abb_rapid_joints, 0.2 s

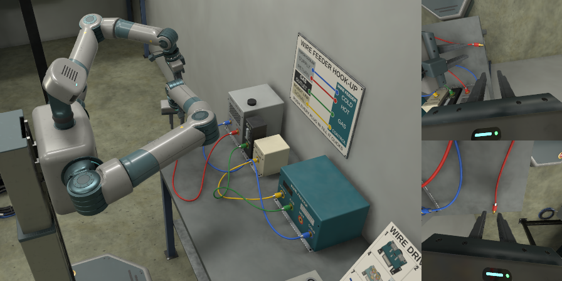R joints 97 -12 -99 83 92 -63 19, 516 299 110, 7 31 -95, -97 24 0, 32. L joints 126 63 -118 111 -81 81 -135, 574 398 228, 19 0 -98, 0 100 0, 32. Torso joints 666. Base. Camera 51 -1278 1364, 29 72 -63, 93 -37 0
T_ROB_R: MoveAbsJ [97.0,-11.9,-98.7,82.7,91.9,-62.8,19.2], vmax, fine, tool0;
T_ROB_R: g_MoveTo 31.6;
T_ROB_L: MoveAbsJ [126.2,62.9,-117.6,111.2,-81.4,81.5,-134.9], vmax, fine, tool0;
T_ROB_L: g_MoveTo 32.4;
Set_torso [665.7];
Set_base [0.0,0.0,0.0];

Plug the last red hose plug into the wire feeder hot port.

T_ROB_R: MoveAbsJ [96.3,-15.5,-98.4,79.0,91.2,-62.2,19.0], vmax, fine, tool0;
T_ROB_L: MoveAbsJ [126.3,62.8,-117.6,111.2,-81.3,81.5,-134.9], vmax, fine, tool0;
Set_base [0.0,0.1,0.0];
